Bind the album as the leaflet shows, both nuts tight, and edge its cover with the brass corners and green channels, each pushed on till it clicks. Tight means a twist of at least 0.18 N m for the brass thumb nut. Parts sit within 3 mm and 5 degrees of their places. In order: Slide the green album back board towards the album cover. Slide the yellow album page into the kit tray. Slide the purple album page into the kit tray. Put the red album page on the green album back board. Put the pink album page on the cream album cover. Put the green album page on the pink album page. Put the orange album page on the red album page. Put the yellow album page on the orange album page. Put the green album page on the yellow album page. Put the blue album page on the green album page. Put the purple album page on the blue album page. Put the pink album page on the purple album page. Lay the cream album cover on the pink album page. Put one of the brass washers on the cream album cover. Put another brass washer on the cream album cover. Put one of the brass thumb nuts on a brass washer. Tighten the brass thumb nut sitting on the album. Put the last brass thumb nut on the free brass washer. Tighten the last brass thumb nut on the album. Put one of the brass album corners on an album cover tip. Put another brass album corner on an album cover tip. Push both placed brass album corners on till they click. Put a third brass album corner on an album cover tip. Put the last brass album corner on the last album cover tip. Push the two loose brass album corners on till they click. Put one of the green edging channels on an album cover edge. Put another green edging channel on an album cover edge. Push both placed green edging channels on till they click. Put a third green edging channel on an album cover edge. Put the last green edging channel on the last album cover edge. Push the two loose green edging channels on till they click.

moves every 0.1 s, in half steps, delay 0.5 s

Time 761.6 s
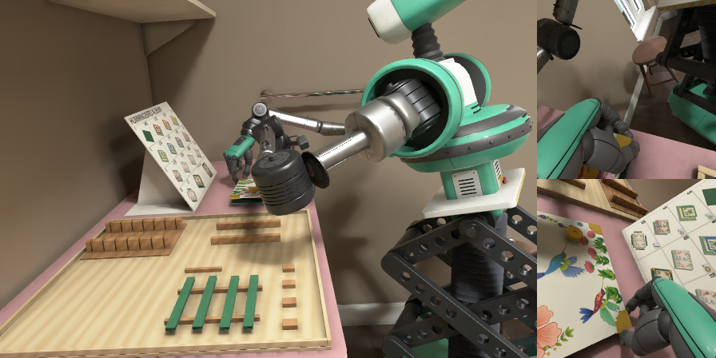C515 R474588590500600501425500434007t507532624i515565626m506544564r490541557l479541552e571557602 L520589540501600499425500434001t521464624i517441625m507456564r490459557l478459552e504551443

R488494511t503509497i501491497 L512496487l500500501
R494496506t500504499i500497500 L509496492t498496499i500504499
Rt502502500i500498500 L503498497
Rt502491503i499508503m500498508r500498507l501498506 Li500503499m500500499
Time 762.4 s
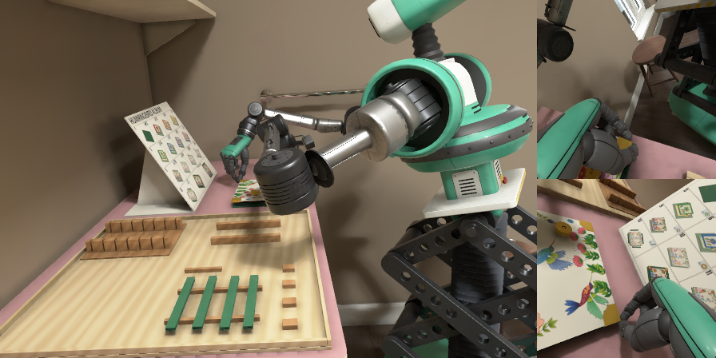C515 R471588592501600500425500433000t513542622i517553623m507545563r490543556l478542551e568553600 L522589537500600500426500433001t516465624i516441625m507456569r490459561l479460555e505550440

R500498500m500500502 Li500499500m500501503r500500502
R500496500m500500502r500500502 L502498501l501501501
Rm500500502r500500502l500500502 Li500501500
R500496500 Lt500499500
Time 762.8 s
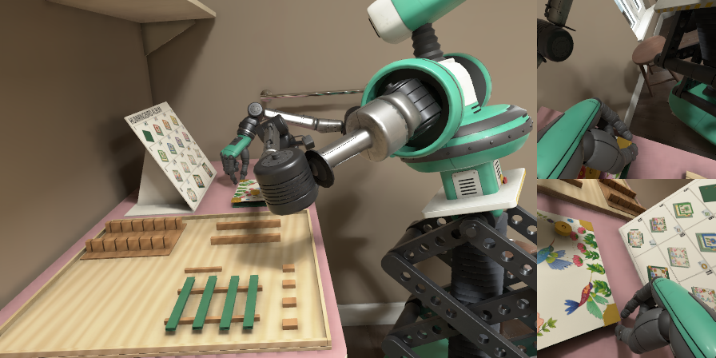C515 R471588592500600500425500433003t515533624i516561626m507543571r490541563l479540557e568553600 L522589537500600500426500433001t516465624i516441625m507456568r490459561l478460555e505550439

Lt499502501i499498501m499500502r500500502l500500502
Lt499503501
Lm500500502l500500502
R497482503 L503484497m500499502r500500502
R493452508 L509452490t500500499l500500501
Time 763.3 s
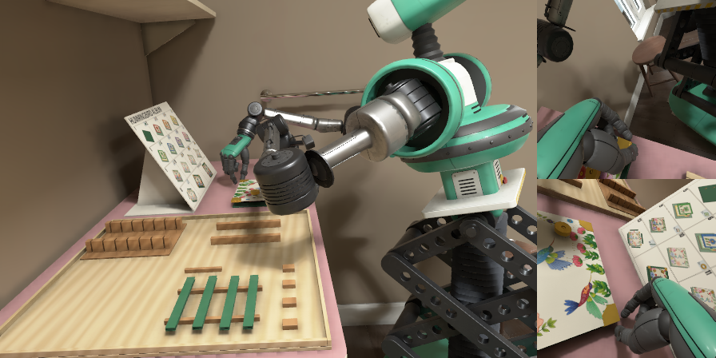C515 R471587592501600500425500433004t515533624i516561626m507543573r490541566l479539559e568553600 L522588537500600500426500433001t516465624i516441625m507457571r491459563l479461557e505550440

R491444508 L510446488
R496468505 L506470494t500499500
hold
hold
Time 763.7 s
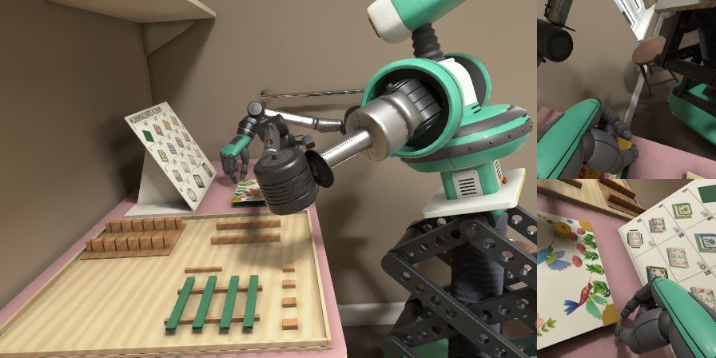C515 R471586592501600500425500433004t515533624i516561626m507543574r490541566l479539560e568552600 L523587537500600500426500433005t515468625i515439626m506457573r491459565l479461559e505549439

R500500500
B498501500
B491506500
B481512499
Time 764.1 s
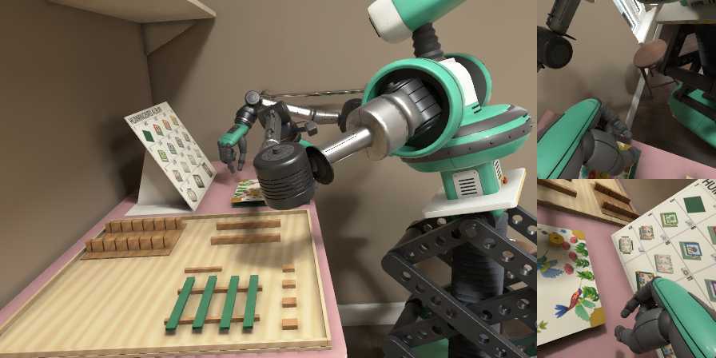C515 R470579593501600500425500433004t515533624i516561626m507543574r490541566l479539560e566547600 L524580535500600500426500433005t515467625i515439626m506456574r491459566l479461560e504547439

B471517499
R504492493501500503500 B463522499
B457526498
B453529498
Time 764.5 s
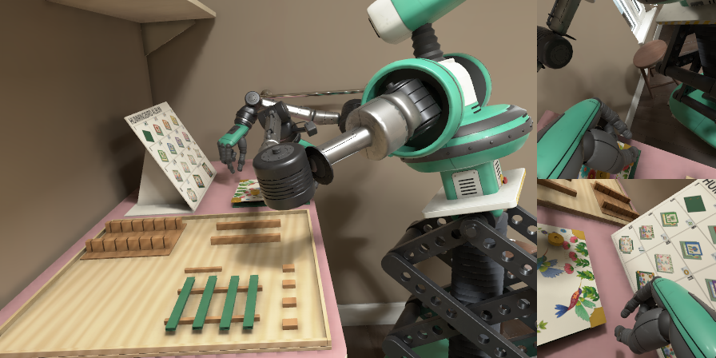C515 R470579593501600499425500433004t515533624i516561626m507543574r490541566l479539560e567547598 L524581534500600500426500433004t515467625i515439626m506456574r491459566l479461560e505547437

B451530498
R501498498 B452530498
B454528498
B459525498
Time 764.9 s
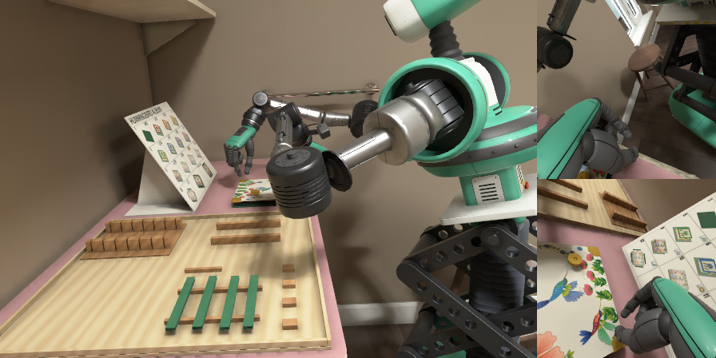C515 R477579579500600500425500434004t515533624i516561626m507543574r490541566l479539560e572548588 L531580521500600500426500433004t515467625i515439626m506456574r491459566l479461560e510547427

B465521499
B474516499
B483510499
hold
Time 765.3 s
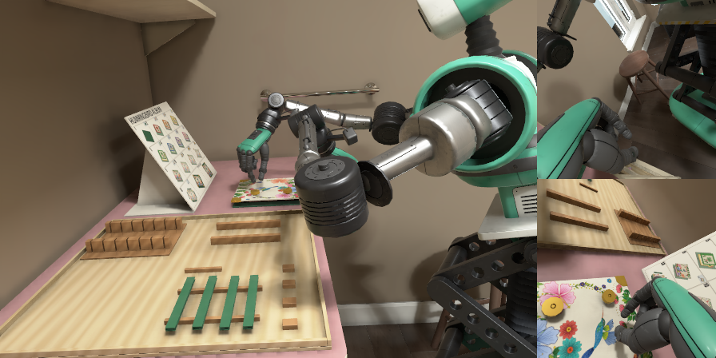C515 R489579556500600500425500434004t515533624i516561626m507543574r490541566l479539560e586548562 L543580497500600500425500434004t515467625i515439626m506456574r491459566l479461560e523547401

hold
hold
hold
hold
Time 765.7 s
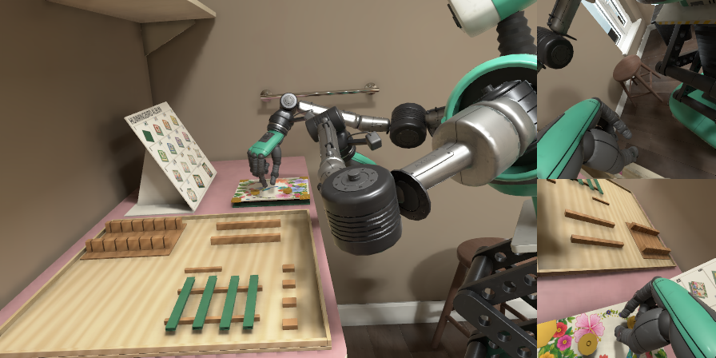C515 R496578544500600500425500434004t515533624i516561626m507543574r490541566l479539560e592548550 L549580485500600501425500434004t515467625i515439626m506456574r491459566l479461560e528547389

hold
Lt500506501i500492502m500500505
R499502502 Lt500520502i501479502m499498521
Lt500532501i504468501m498476543
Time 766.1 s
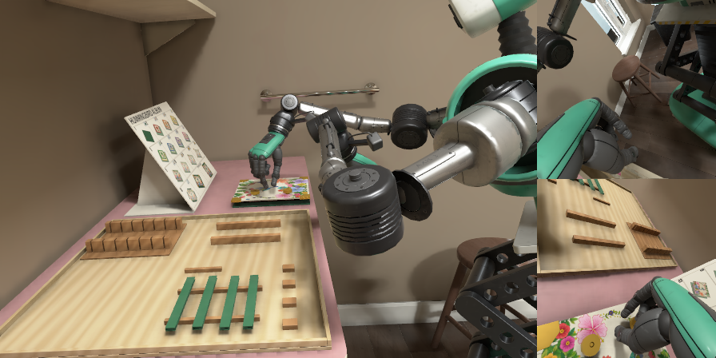C515 R496579544500600500424500434004t515533624i516561626m507543574r490541566l479539560e593548550 L549580485500600500425500434004t515467625i515439626m506456574r491459566l479461560e528547389

Lt500535498i506471499m497443544
Lt500527496i506476496m501441527
Lt500516497i505486497m502467508
Lm503485499
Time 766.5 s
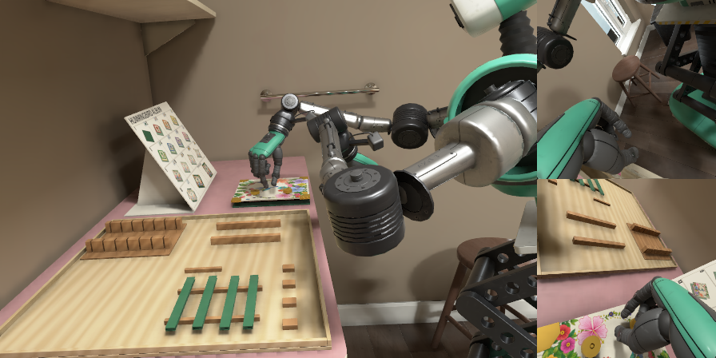C515 R496579544500600500425500434004t515533624i516561626m507543574r490541566l479539560e593548550 L549580485500600500425500434015t515474626i515430628m506457582r491459566l479461560e528547389

Lm501495500
hold
hold
hold
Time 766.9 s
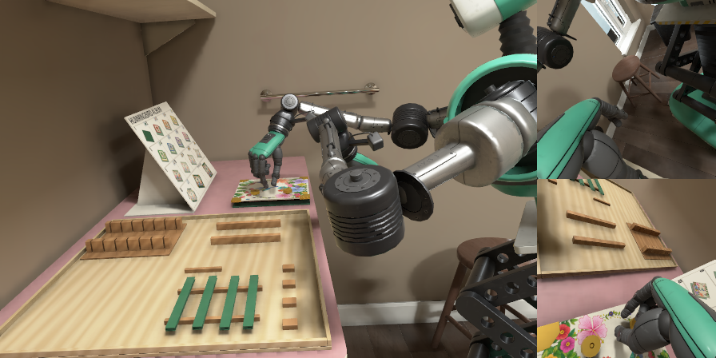C515 R496579544500600500425500434004t515533624i516561626m507543574r490541566l479539560e593548550 L549580485500600500425500434096t515510624i522397625m505399626r491459566l479461560e528547389

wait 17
L480466491501486504500t500492502i500508502m500503500
L460434481502470507500t500486502i500513502m500509500
L451420476504464508500t500485501i500515501m500511500
L451424476504464508500t500489500i500511500m500511500
L451428476502462507500t500491500i500509500m500511500
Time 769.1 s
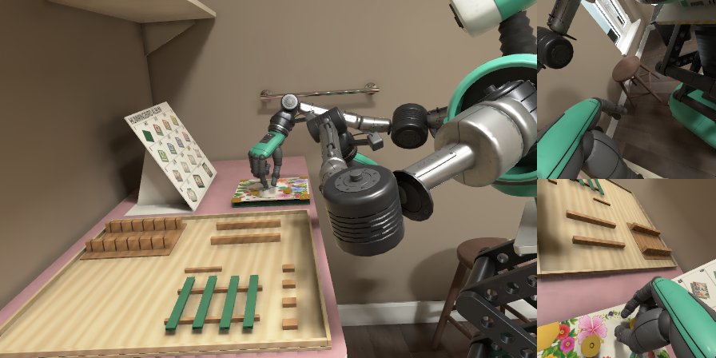C515 R496579544500600500425500434004t515533624i516561626m507543574r490541566l479539560e593548550 L549580485500600500425500434096t515512623i524394624m506394626r491459566l479461560e528547389

L450434474503462505500t500489500i500511500m500512500
L448438471503462503500t500488500i500510500m500512500
L448444471503464503500t500490500i500510500m500512500
L449450469503464503500t500491500i500512500m500512500
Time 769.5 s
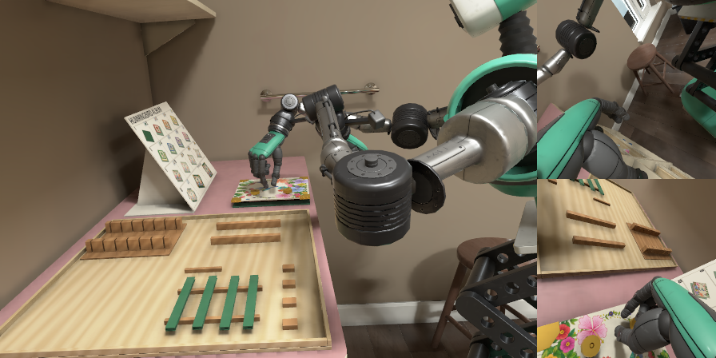C515 R496579544500600500425500434004t515533624i516561626m507543574r490541566l479539560e593548550 L539565481495600502443499418074t515496625i524410626m506405626r491459566l479461560e531539381

L448456467503462503500t500491500i500512500m500513500
L446462464501462503500t500491500i500507500m500508500
L446468464502464501500t500496500i500504500m500506500
L445474462504464501500m500501500
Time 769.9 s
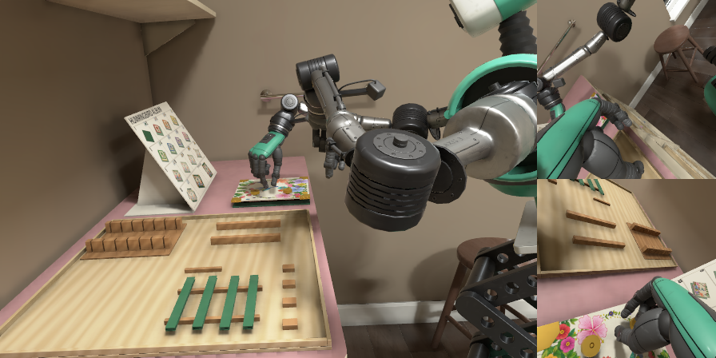C515 R496579544500600500425500434004t515533624i516561626m507543574r490541566l479539560e593548550 L528552475491600502468499405048t515484625i524422626m506420626r491459566l479461560e534532374

L446482460504462501500t501494499i500504499m500504499r500500499l500500499
L446488460503462499500t500498500i500500499m500502500r499500500l501500500
L446492458503464499500m500501500
L447500456503464499500
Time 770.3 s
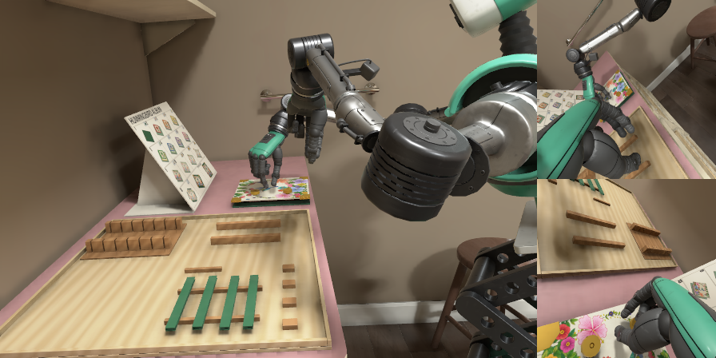C515 R496579544500600500425500434004t515533624i516561626m507543574r490541566l479539560e593548550 L516543468490599502495501400027t515474625i524433626m506432626r491459566l479461560e539528369

L447506454503462499500
L445512453503462499500
L446516452504462499500
L447522450504464499500
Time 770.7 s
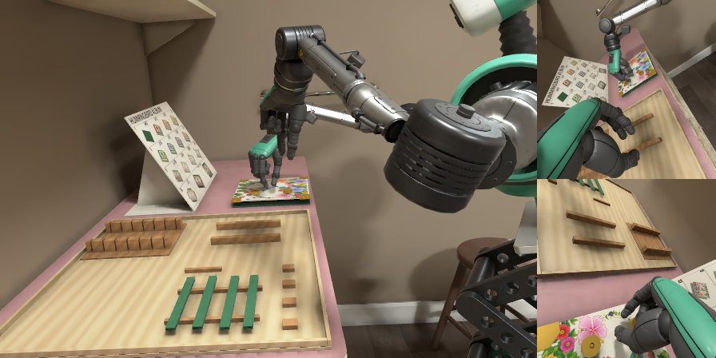C515 R496579544500600500425500434004t515533624i516561626m507543574r490541566l479539560e593548550 L504541459490599501523503403022t515472625i524435625m506435625r490459566l479461559e545524363

L447526448503464499500e523492486
L447532448503462499500
L448536446503462499500
L448542444503462499500
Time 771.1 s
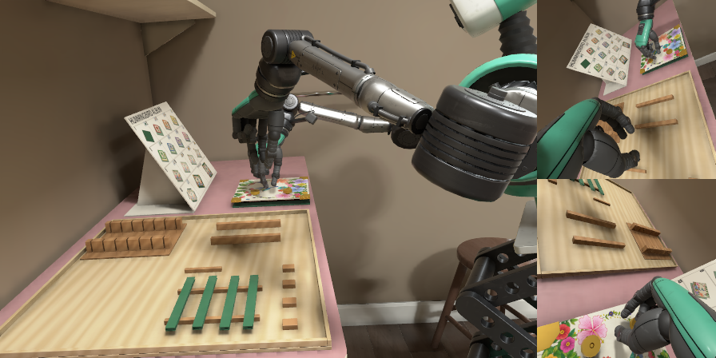C515 R496579544500600500425500434004t515533624i516561626m507543574r490541566l479539560e593548550 L492543449491600501549505413023t515472625i524434625m506434626r490459566l479461560e551520359

L449544442503464499500
L452548441503464499500
L452550441503462499500
L453552441503462499500
